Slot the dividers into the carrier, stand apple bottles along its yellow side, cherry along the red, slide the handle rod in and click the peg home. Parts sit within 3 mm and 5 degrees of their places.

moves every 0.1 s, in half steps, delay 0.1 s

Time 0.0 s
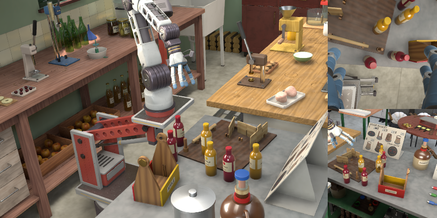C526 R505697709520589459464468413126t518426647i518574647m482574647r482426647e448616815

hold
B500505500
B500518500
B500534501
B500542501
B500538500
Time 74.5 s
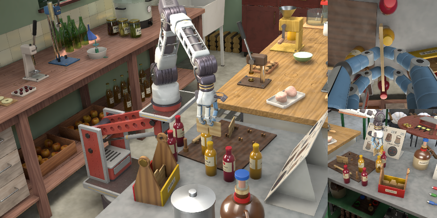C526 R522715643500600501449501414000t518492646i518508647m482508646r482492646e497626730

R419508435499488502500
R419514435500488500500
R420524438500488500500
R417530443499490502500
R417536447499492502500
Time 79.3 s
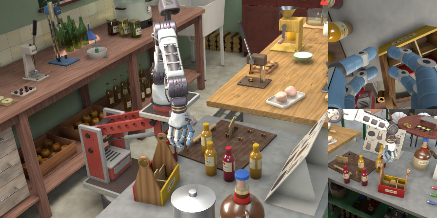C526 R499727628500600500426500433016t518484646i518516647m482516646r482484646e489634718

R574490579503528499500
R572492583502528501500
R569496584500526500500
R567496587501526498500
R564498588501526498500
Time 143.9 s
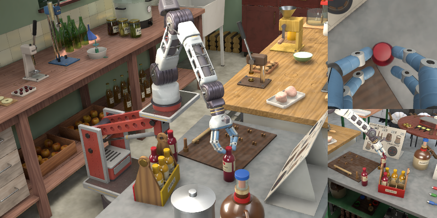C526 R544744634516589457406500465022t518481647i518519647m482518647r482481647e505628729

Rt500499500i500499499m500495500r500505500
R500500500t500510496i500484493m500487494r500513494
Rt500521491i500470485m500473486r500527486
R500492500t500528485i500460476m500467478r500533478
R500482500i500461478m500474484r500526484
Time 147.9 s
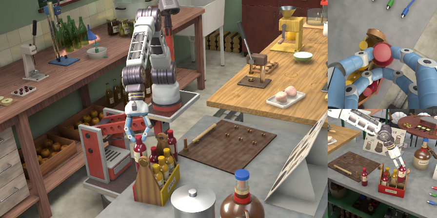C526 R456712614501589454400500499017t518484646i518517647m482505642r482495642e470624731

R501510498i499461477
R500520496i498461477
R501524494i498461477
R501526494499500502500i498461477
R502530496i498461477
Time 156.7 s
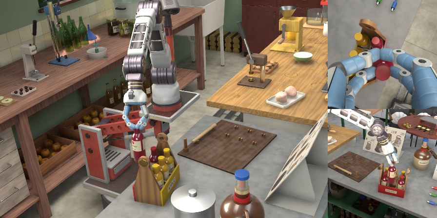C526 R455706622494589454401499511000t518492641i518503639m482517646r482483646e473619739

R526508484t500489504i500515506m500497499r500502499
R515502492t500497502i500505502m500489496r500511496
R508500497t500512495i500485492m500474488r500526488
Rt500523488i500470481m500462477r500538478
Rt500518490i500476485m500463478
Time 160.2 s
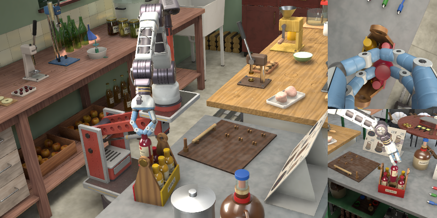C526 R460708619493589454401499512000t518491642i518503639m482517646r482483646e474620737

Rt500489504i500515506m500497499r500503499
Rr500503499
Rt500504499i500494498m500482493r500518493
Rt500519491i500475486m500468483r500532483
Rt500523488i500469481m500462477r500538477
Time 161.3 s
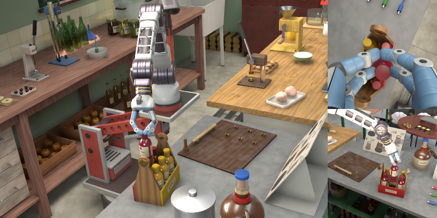C526 R460708619493589454401499512001t518489642i518506641m482518646r482482646e474620737

Rt500507497i500491496m500478490r500522490
Rt500521490i500472484m500465480r500535480
R501500503t500521489i500472483m500462478r500537478
R502508501t500510495i500485492m500467482r500533482
R502514501t500503499i500495498m500475489r500525489
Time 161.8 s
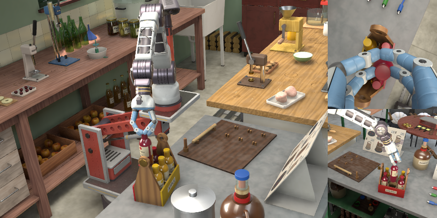C526 R460709619493589454401499512000t518492641i518502639m482517646r482483646e474620736

R502518501501500498500t500497501i500504502m500485494r500515494
R504522502t500490503i500513505m500495498r500505498
R504526500t500489504i500514506m500497499r500503499
R502534501t500502499i500497499m500483493r500517493
R500544500t500517492i500477488m500468484r500532484
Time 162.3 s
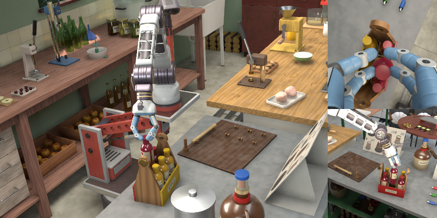C526 R461716619494589454401499512016t518482645i518514645m482519646r482481646e474622734

R499552502t500523489i500470482m500462478r500538478
R501554503t500515493i500480488
R499552502t500507497i500490495m500471485r500529485
R500546500t501500500i500499499m500480491r500520491
R500538500t500493502i500508503m500490496r500511496
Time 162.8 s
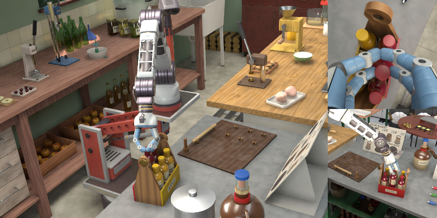C526 R461731619494589454401500512000t518492641i518503640m482517646r482483646e473626728

R501532503t500489504i500515506m500497499r500503499
R501520503m500498499r500502499
R499508502t500492502i500512503m500501499r500499499
R501504503t500493502i500510502m500505500r500495500
Rt500494501i500508501m500506500r500494500
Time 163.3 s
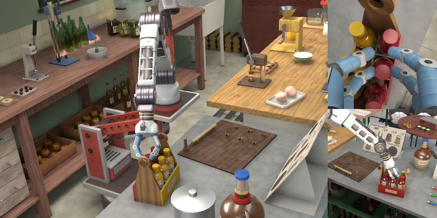C526 R461737619494589454401500512024t518479645i518519646m482519646r482481646e473627726

R500502500
hold
hold
R500476500
R504450502t500501500i500498500m500499500r500501500
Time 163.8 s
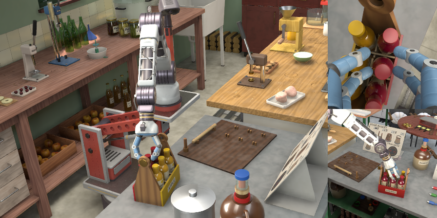C526 R461737619494589455401500512035t518474646i518526647m482525646r482475646e473627726

R521434507502490505500t501500500i500499500r500500501
R542434511507478513500t500507498i500489497m500489497r500510497
R552436516510470515500t500501500i500499500m500499500r500501500
R557440521510468515500t500501500i500498500m500499500r500502500
R556450527510466515500t500509498i500486496m500487496r500514496
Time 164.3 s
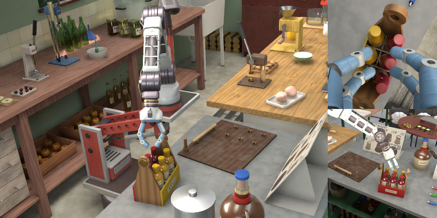C526 R470720622494591458401491495027t519478646i518520646m482520645r482479646e478621735

R554458531510466515500t500500501i500501501m500501501r500499501
R550468533510466515500t500498501
R550476538510466515500i500508502
R547486543509466514500
R545494548510466512500
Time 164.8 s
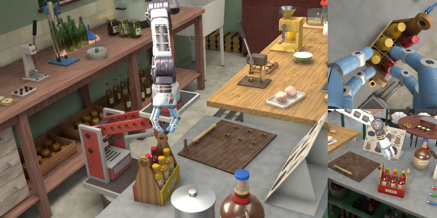C526 R483711630494593464408480466026t519478646i518521647m482520646r482479647e482618741

R543502552511466513500
R544510555511466513500
R542514558511464510500
R538520561511464510500
R537524562511466510500
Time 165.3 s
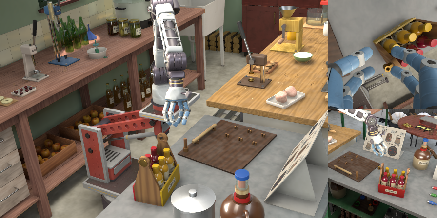C526 R495712644494595471427475436028t519478646i518522646m482521647r482478647e486614749

R536528564511466510500
R534530565511464510500
R534534565511464508500
R534534565511464508500
R532534564511464508500
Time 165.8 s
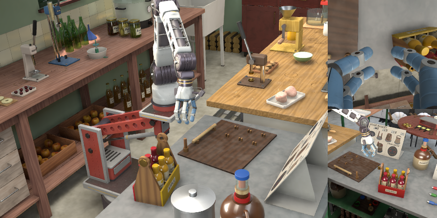C526 R505720664493597478458477412028t519478646i518522646m482521647r482478647e489611758

R530534563510466507500
R529534561511466506500
R527534560511464506500
R524536558511464506500
R524534558511464506500
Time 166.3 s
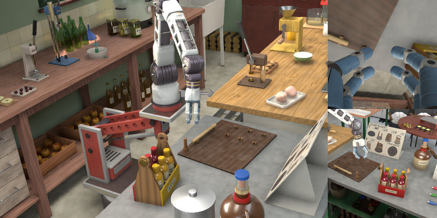C526 R513730681493599485491484402028t519478646i518522646m482521647r482478647e491610762

R527534557512464504500
R526536559512464504500
R526538559512464504500
R527538561510464503500
R527538561511464501500
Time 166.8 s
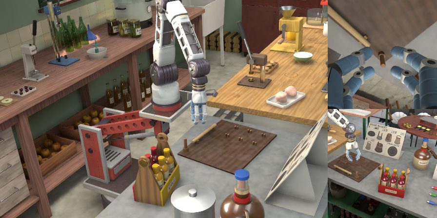C526 R520739697493599492525494403028t519478646i518522646m482521647r482478647e494610762

R527538561511464501500
R527538560511462501500
R527536561511462501500
R526536559511464501500
R526536559512464499500
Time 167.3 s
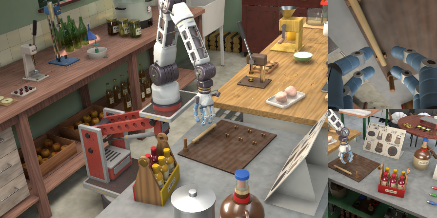C526 R527750714492600499557504418028t519478646i518522646m482521647r482478647e500611762

R524536558512464499500
R520530551510468498500
R517524541508474497500
R510514523505486498500
hold
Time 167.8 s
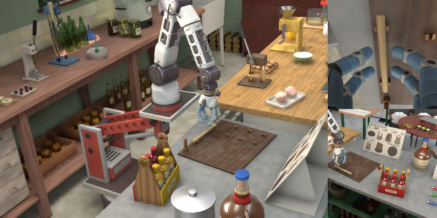C526 R532758727492600506578510438028t519478646i518522646m482521647r482478647e506613760

hold
hold
hold
R500520500
R500538500
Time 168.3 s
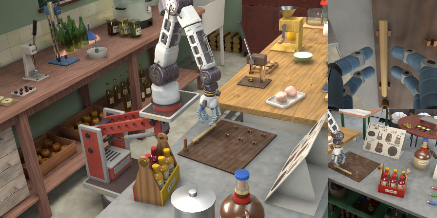C526 R533759727493600506578509438028t519478646i518522646m482521647r482478647e507614759

R497546501
R497540501t500501500i500499500m500498500r500502500
R500534500t500504500i500495500m500495500r500505500
R500524500t500504500r500505500
R500514500t500504500i500495500m500495500r500505500
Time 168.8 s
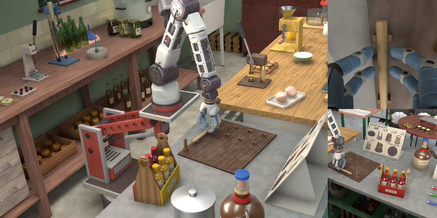C526 R532769728493600506578510438021t519481646i518518646m482518647r482482647e513619751

Rt500504500i500495500m500495500r500505500
Rt500504500i500495500m500495500r500505500
Rt500504500i500495500m500499500r500501500
R500496500t500504498i500493497m500492497r500508497
R500478500t500512494i500481491m500480491r500521490
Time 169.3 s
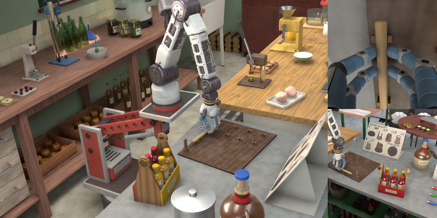C526 R532770728493600506578510438013t519485647i518514647m482515647r482485647e514619751

R498454499t500520490i500471484m500470484r500531483
R492432489498496499500t500521490i500470483m500469482r500532482
R483418477499492497500
R472414467499488497500
R464420456499488497500
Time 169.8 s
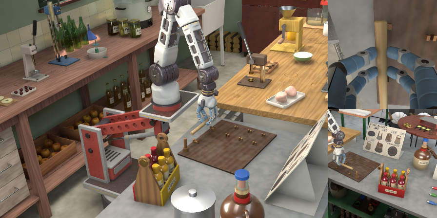C526 R529751723494600505581508442011t519486646i518513646m482513646r482486646e500611764

R455428447499488497500m500470483
R451434443496488498500
R448440439496486498500
R446446435496486498500
R445450433496486498500
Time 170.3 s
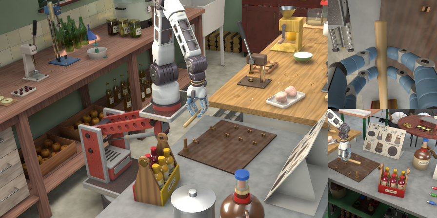C526 R516734707497600503588504452011t519486646i518513646m482513646r482486646e489608771

R442452434498488499500
R441458431498490499500
R441466428498492499500
R442480426498494499500
R442496426498494499500
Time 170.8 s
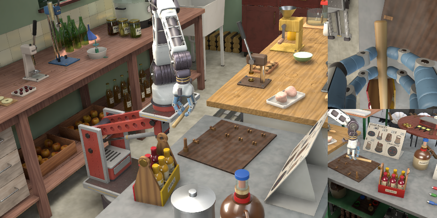C526 R500724688499600501592501460011t519486646i518513646m482513646r482486646e485609765

R453508439
R466512457
R483508480499498502500
R494502495
hold
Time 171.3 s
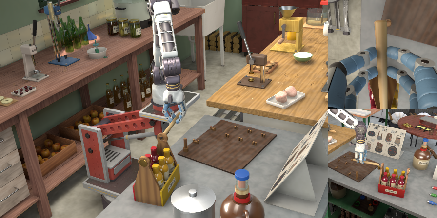C526 R492726679499600501593501463011t519486646i518513646m482513646r482486646e484611757

hold
R498504490
R492508480
R491506479500502500500
R491502482
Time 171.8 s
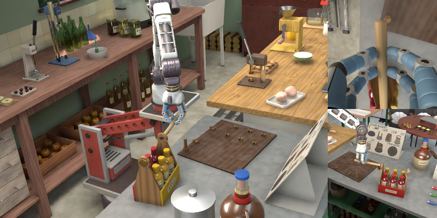C526 R491727676499600501593501463011t519486646i518513646m482513646r482486646e484611755

R492500480
R491500475
R486500463
R480500451
R479500446
